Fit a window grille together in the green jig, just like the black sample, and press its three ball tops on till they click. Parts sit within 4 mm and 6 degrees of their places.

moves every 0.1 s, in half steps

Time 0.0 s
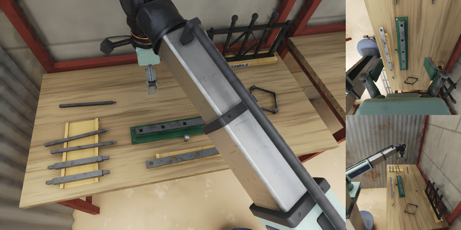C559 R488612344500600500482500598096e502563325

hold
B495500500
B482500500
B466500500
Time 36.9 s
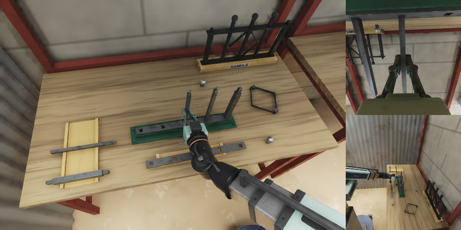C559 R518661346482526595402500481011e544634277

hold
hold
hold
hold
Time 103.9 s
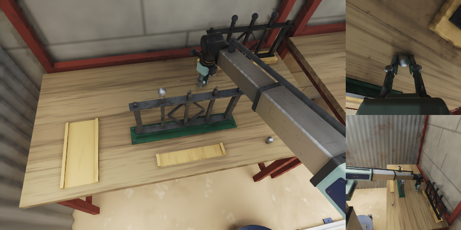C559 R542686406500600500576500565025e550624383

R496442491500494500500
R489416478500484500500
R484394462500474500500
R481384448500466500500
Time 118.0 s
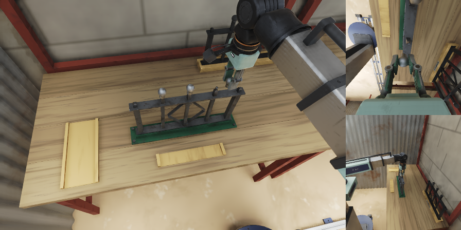C559 R546619351501600500473500596025e556565328

R456484510499518502500
R471490507
R486494504500506500500
R492496502500502500500
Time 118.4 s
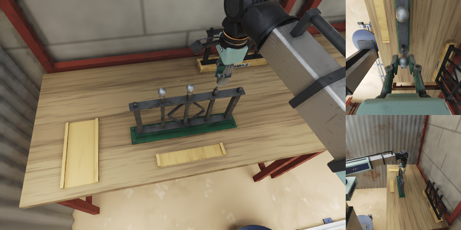C559 R540617352500600500481500598025e551564330

R497498501
hold
hold
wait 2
R500510500
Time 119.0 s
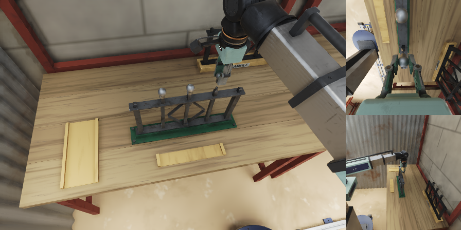C559 R540617352500600500482500598025e551563330

R501520498
R501534498
R502540501
R502534501502500501500
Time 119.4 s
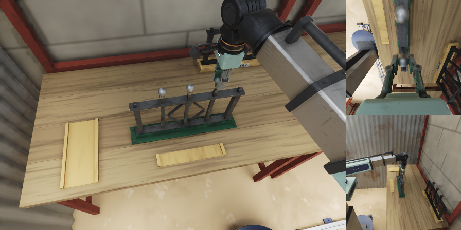C559 R540623352500600500482500598025e551567330

R500522500
R500512500
hold
R500502500
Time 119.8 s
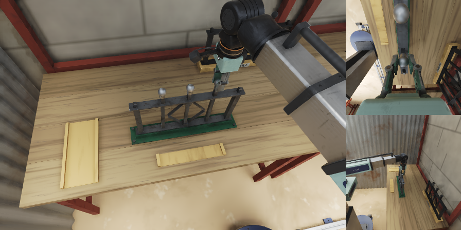C559 R540625352500600501482499598025e551570329

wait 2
R500508500
R500518500
R500522500
R500516500
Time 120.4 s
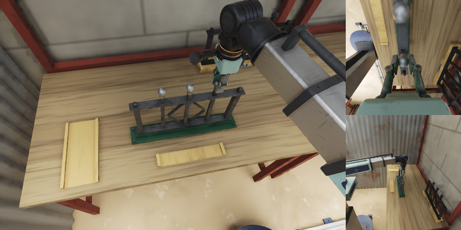C559 R540626352500600501482499598025e551572329

R500514500
R499512502
R499502502
R499490502
R500480500
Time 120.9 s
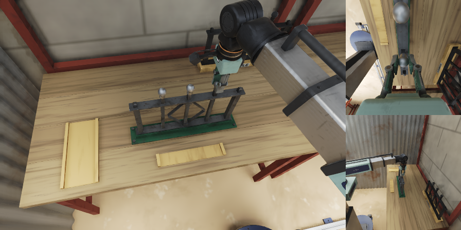C559 R540626352500600500482500598025e551571329

R500472500
R501476498
hold
hold
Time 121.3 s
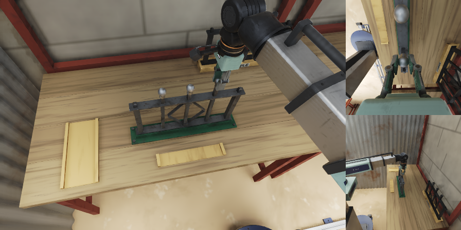C559 R540623352500600500482499598025e551569329

R500496500
hold
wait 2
R500508500
R500516500
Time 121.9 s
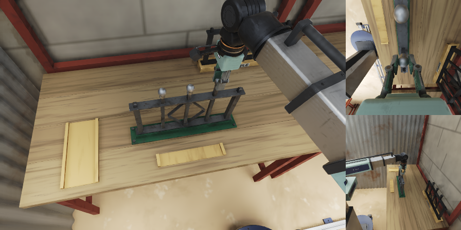C559 R540623352500600501482499598025e551569329

R500524500
R500522500
hold
R500504500500500500523
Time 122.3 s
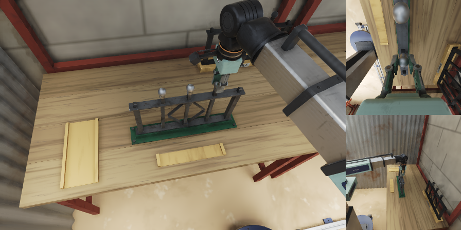C559 R540626352500600501482499598025e551572330

hold
hold
hold
hold
hold
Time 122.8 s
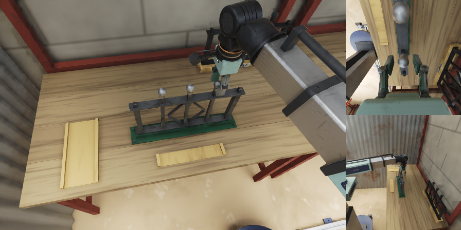C559 R540627352500600500482500598048e551572330

R500484500
R502470496
R504454484
R508448465
